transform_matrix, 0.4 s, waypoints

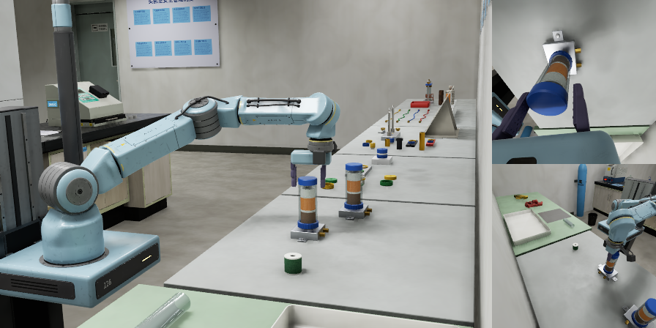R 594 373 148, -1 1 -100, 99 12 -1, 66. Camera 967 -1145 498, -35 92 -18, 93 36 -3
matrix: -0.119 0.993 -0.011 0.594 0.993 0.119 0.006 0.373 0.008 -0.010 -1.000 0.148; gripper: 0.066

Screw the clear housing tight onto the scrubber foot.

matrix: -0.848 0.530 -0.012 0.579 0.530 0.848 0.005 0.397 0.013 -0.002 -1.000 0.148
